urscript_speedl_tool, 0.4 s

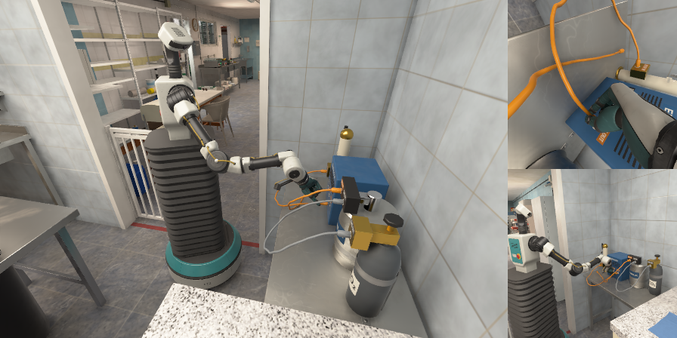R 279 627 809, 59 69 -43, 22 37 90, 0, tips 15 40 125, 17 52 126, 7 43 71, -10 40 63, -21 39 56. Base. Camera 711, 0 49 87, 100 1 0

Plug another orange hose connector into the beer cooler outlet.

speedl(in_tool([-0.031, -0.003, 0.009, 0.00, 0.00, 0.00]), a=5)
rq_move(254)
set_thumb([0.000, 0.000, 0.000])
set_index([0.000, 0.000, 0.000])
set_middle([0.000, 0.000, -0.009])
set_ring([0.000, 0.000, -0.007])
set_little([-0.001, -0.001, -0.006])
set_base([-0.001, 0.000, -0.002])
